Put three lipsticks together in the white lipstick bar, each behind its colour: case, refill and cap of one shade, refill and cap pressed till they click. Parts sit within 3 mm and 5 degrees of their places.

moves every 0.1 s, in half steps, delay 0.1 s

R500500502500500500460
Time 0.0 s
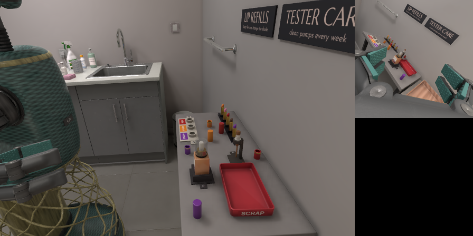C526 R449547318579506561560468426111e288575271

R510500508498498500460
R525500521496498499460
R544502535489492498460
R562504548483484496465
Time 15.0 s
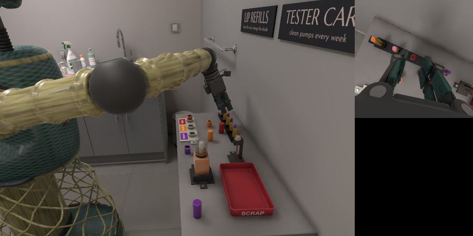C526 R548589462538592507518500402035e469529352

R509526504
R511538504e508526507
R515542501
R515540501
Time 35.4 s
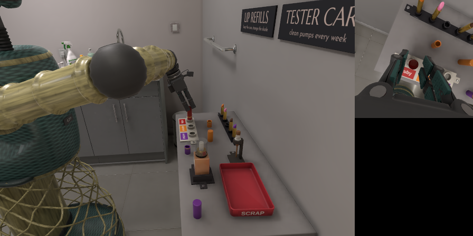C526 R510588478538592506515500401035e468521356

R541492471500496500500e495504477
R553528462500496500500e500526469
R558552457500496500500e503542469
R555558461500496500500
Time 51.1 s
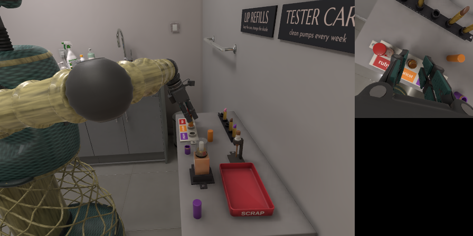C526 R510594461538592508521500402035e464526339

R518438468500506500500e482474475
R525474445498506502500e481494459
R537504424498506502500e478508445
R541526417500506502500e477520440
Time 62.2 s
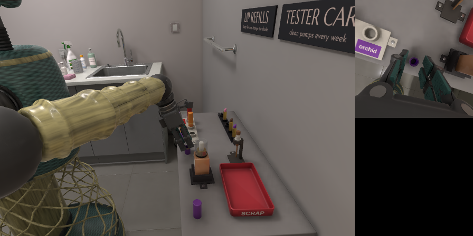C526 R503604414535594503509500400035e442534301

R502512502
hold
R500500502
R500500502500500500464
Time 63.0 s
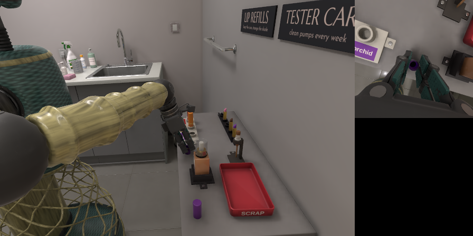C526 R504607414535594503509500400020e442535301

hold
R501488504
R503478514
R508474539500498500500e523488530
R514476565500496500500e537486549
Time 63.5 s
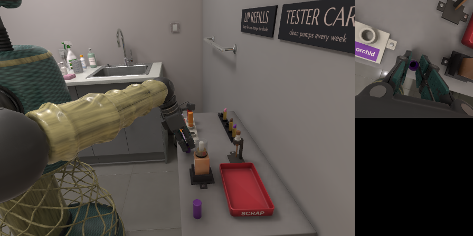C526 R505604416535594503509500400020e445533304

R518480582500496500500e547486568
R519484590500496500500e551490577
R518488584500496500500e546492572
R516494572500496498500e535492560
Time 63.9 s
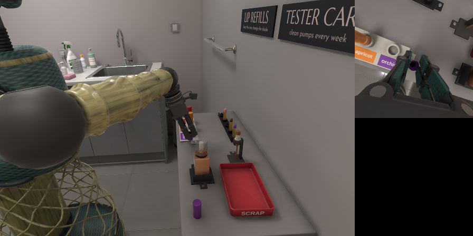C526 R509599434534594504512500401020e455530319

R509500551502496498500e523498542
R504502530e513502524
R503504514
R501506506
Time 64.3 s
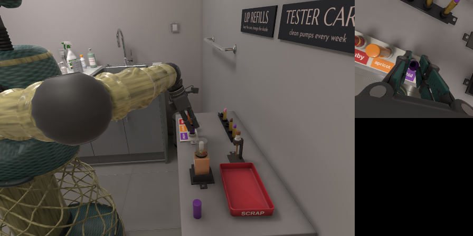C526 R510599444535594505514500401020e459530326

hold
hold
hold
R500504500
R500508500
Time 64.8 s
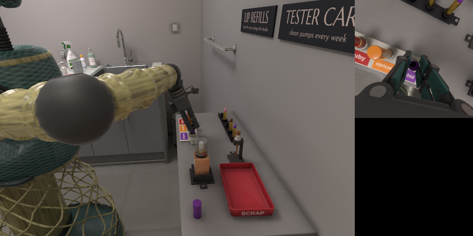C526 R511600444535594505515500401020e459530326

R500510500
R500512500
R500514502
R500516502
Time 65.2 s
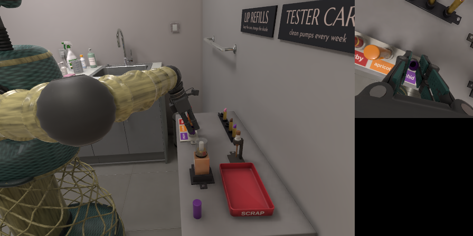C526 R511603444535594505515500401020e459531326

R500512500e502512500
R500508500
hold
hold
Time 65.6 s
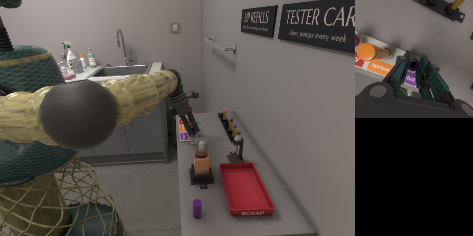C526 R511605444535594505515500401020e460533326

R498500500500500500515
hold
R500500500
R500500502
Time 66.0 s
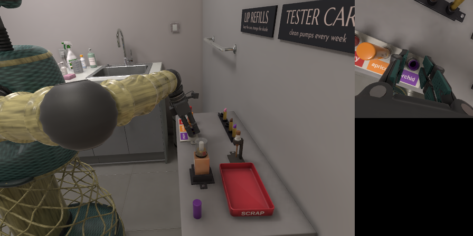C526 R511605444535594505515500401035e459533326

hold
hold
R500500500
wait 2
R504480499
R514462497e496484499
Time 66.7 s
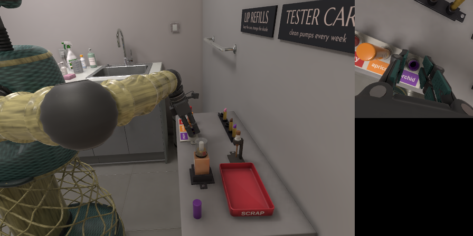C526 R511605444535594505515500401035e459532326

R543450489e496484499
R575452480500502498500e499488504
R597456475499504496500e501492506
R601464474501502496500e504496509
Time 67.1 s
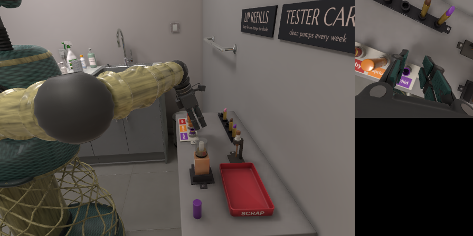C526 R523595441535593505514500401035e459529327

R599470475501502496500e504496509
R591478476e507500515
R570488483499500496500e510506516
R547496492499500496500e506506511
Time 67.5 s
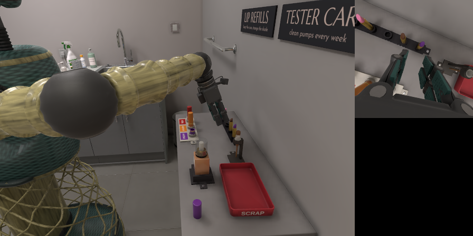C526 R543589435537593505512500401035e460529329

R524502497e503504505
R510504498e502504502
hold
hold
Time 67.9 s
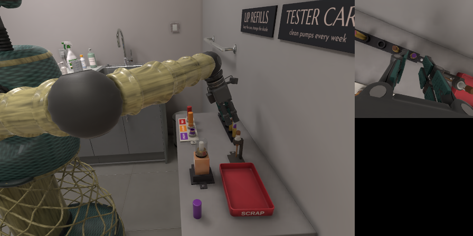C526 R548589434538592505512500401035e461530330

hold
R505512503
R511526504
R515538503
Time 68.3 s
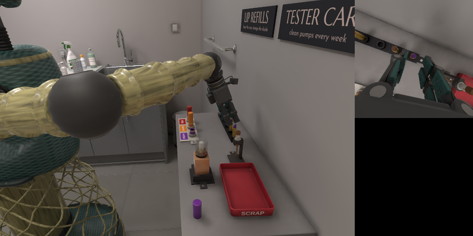C526 R549591435538592505512500401035e462531331

R517540504e510528510
R517538504
R515534503
R509520502
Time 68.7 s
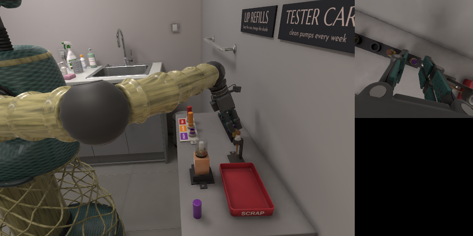C526 R553599435538592505512500401035e464536333

R502512500
R502504500
hold
hold
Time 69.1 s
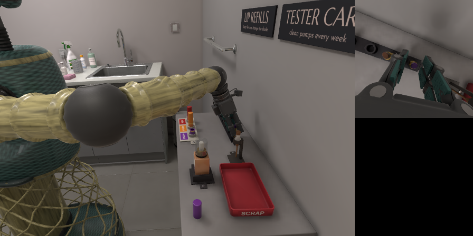C526 R553602435538592505512500401035e464536334

R498500500500500500464
hold
R500500500
hold
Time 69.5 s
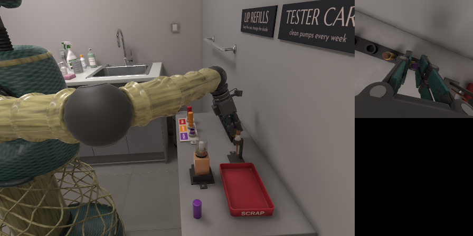C526 R553602435538592505512500401013e464536334

hold
hold
R500482500
R496466501e495486495
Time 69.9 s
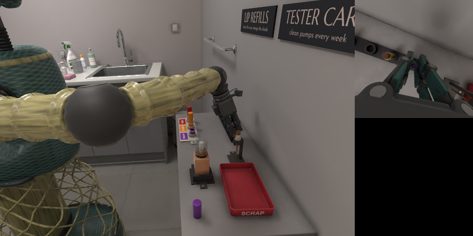C526 R553601435538592505512500401013e464536334

R475460506e492484490
R449468511e488480484
R424474517500498500500e485476479
R404478521e482476475
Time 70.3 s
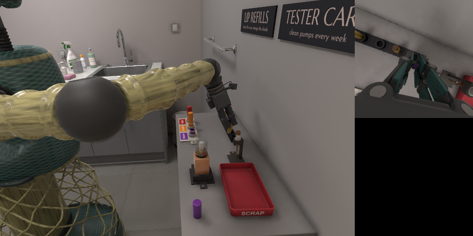C526 R543594437539592505513500401013e461531330

R394484521500498500500e483478477
R394488521e486482483
R400492522500496502500e489484488
R410496519e490484490
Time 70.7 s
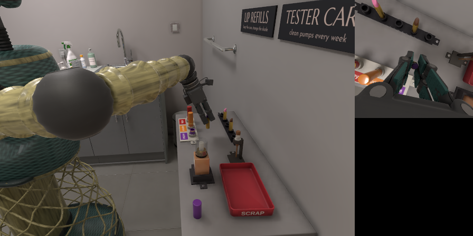C526 R521591442540592506515500401013e458527326

R433500512e495492497
R457504509
R479506507
R493506504
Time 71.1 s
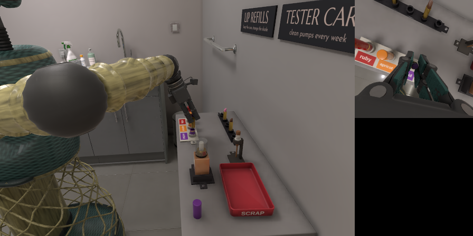C526 R511591444539592506515500401013e457526325

R498504500
hold
hold
hold
R498504500
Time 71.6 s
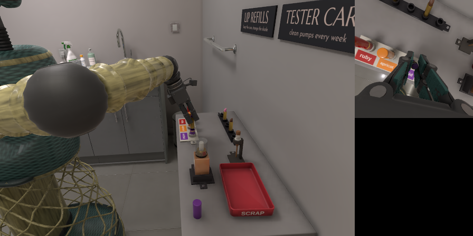C526 R510592444539592506515500401013e457526325

R498508500
R500512500
R500512500
R500516500
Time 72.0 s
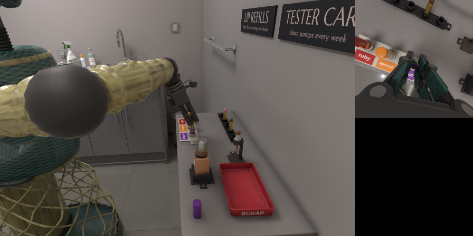C526 R510594444539592506515500401013e457526325

R498520500e504516501
R498526502
R500528500
R502534502
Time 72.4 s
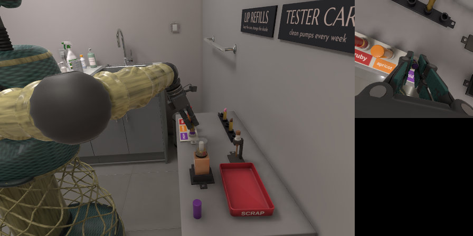C526 R510599444539592506515500401013e458529325

R502536502e507522503
R504538501e507524503
R504544501e506526501
R506546501
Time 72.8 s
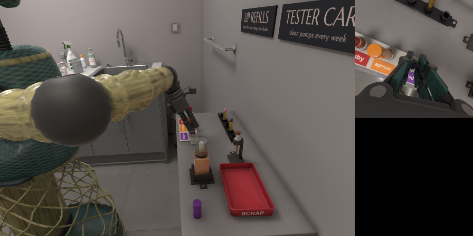C526 R510601444540591506515500401013e458531325

hold
hold
R504528499
R502512500
R500500500e500500502
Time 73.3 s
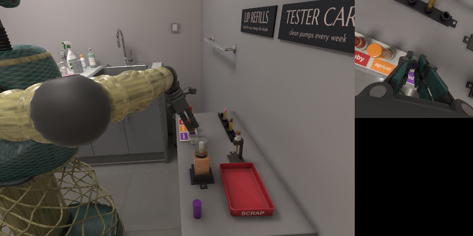C526 R510601444540591506515500401013e458530325

R500492500
R500488500
R498488500
hold
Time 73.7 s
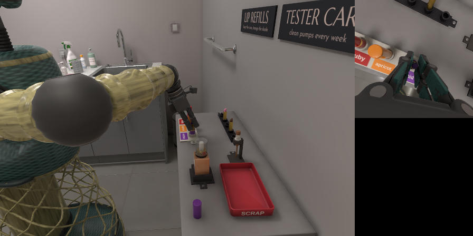C526 R510599444539592506515500401013e458529325

hold
hold
R500506500
R500510500
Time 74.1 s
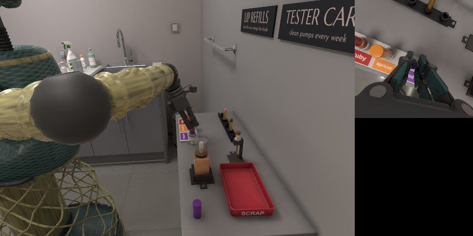C526 R510599444539592506515500401013e458529325

R500510500
R498506500498500500522
hold
hold
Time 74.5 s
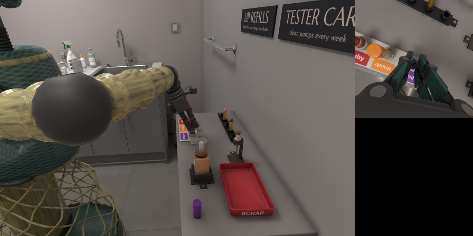C526 R510601444539592506515500401025e458529325

hold
hold
hold
R500480502e497494495
R500458500e495488495
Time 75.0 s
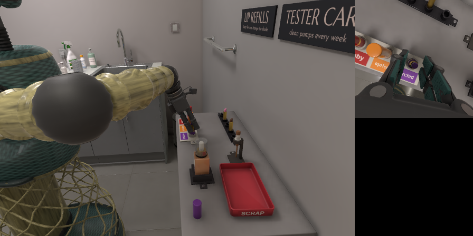C526 R510600444538592505515500401035e458529325

R499434494e488472492
R499420486500502500500e481460486
R496420470500504502500e472460473
R492430453500506502500e465466461
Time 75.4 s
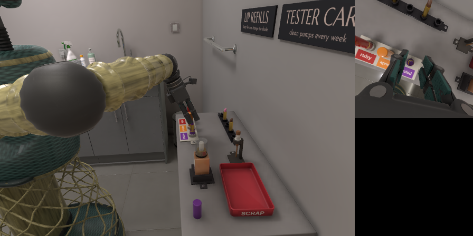C526 R510585442539592505514500401035e454522322

R490440433500506500500e458478446
R488450417500506500500e449486433
R486466405500506502500e443496426
R484476399498508502500e438502423
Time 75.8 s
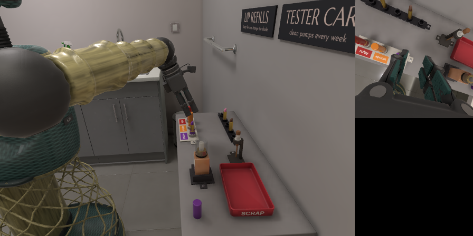C526 R507573426538592504510500400035e443519308

R485484395498508502500e434506424
R483492393498506502500e433514425
R483496393500506502500e431520429
R483502393500508502500e428524430
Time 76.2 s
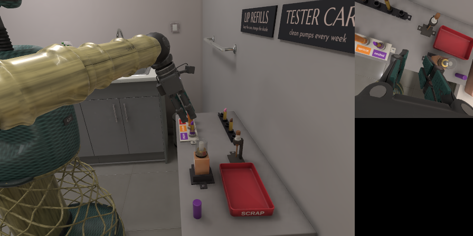C526 R504570403537593502505500400035e428522291

R483506395498508502500e429526436
R485508395498508500500e428528440
R487514394498508500500e427528444
R487518394498508502500e425530447
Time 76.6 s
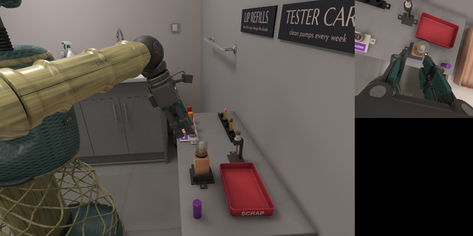C526 R501572379537593500499500400035e412528277

R492526397498508502500e428534450
R495532401498506502500e434534459
R501542410498506502500e441536464
R505552421500506500500
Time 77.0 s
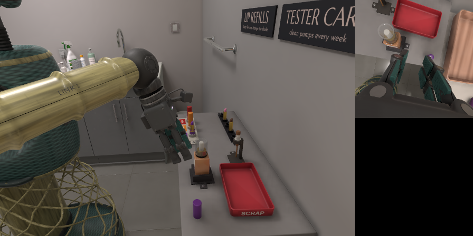C526 R499578357536593498494500400035e397536268

R512560440500506500500
R515562458
R516550478498502500500
R512534491498502500500
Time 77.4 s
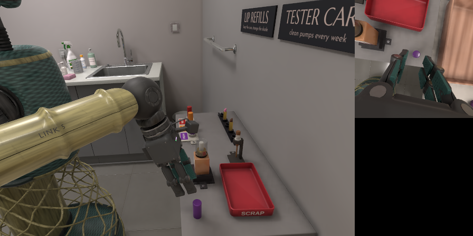C526 R502591344535594497491500400035e393541265

R506518499
R502510502
hold
hold
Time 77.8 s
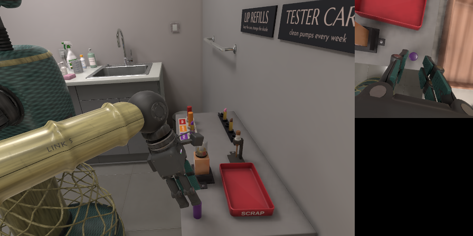C526 R503595344535594496490500400035e393541265

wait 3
R500498502
hold
R498498502
hold
hold
